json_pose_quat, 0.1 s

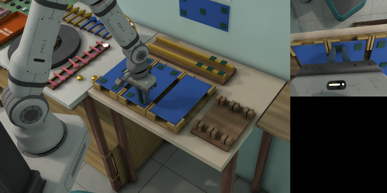R 324 -272 47, -1 0 -100, 46 89 0, 20. Base. Camera -527 -578 962, 67 23 -71, 22 -97 -11
{"arm": {"position": [0.324, -0.272, 0.047], "rotation": [0.004, -0.236, -0.972, 0.001], "gripper": 0.020}, "base": [0.000, 0.000, 0.000]}

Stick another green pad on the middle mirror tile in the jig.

{"arm": {"position": [0.325, -0.272, 0.045], "rotation": [0.003, -0.234, -0.972, 0.000], "gripper": 0.008}}
